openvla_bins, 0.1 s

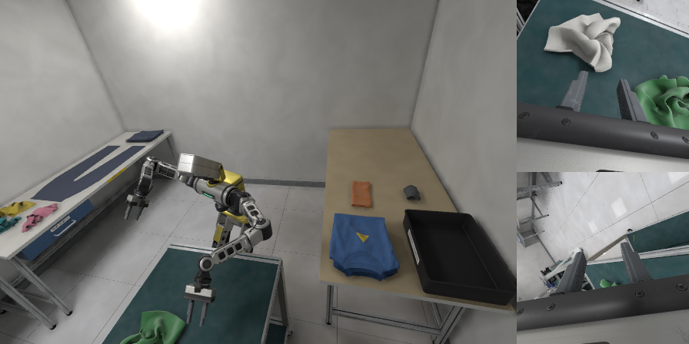R -708 255 1351, -34 94 -6, 52 24 82, 50. L -238 567 917, -12 96 -27, -97 -6 22, 43. Base. Camera 1913, -13 -83 -54

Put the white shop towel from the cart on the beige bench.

128 128 128 128 128 128 116 132 132 127 129 115 132 74 128 128 128
